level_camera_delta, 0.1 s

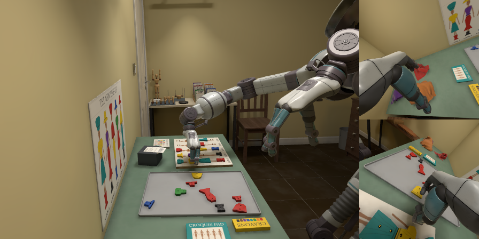R 68 593 1307, 1 100 -3, 5 -3 -100, 23, tips 24 28 133, 25 88 135, 9 55 93. L 277 242 640, -2 100 -1, 93 3 36, 119, tips 22 14 152, 30 -130 154, 6 -130 154. Base. Camera 645, -1 26 96, 100 2 0

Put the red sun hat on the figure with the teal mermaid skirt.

R490500441499499501501t500501500i500500500m500500500 L500500500500500500500 B500500500
